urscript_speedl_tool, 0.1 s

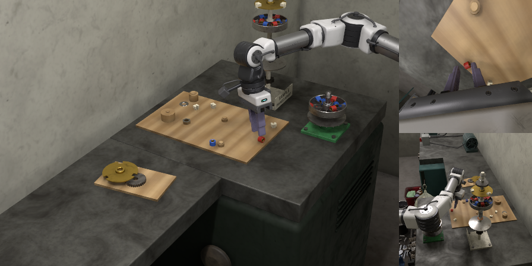R 137 943 1543, 12 99 -12, -42 16 90, 27. Base. Camera 1856, -2 52 85, 100 3 0

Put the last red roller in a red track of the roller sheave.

speedl(in_tool([0.006, -0.003, -0.001, -0.39, 0.08, -0.92]), a=5)
rq_move(192)
set_base([0.000, 0.000, 0.00])
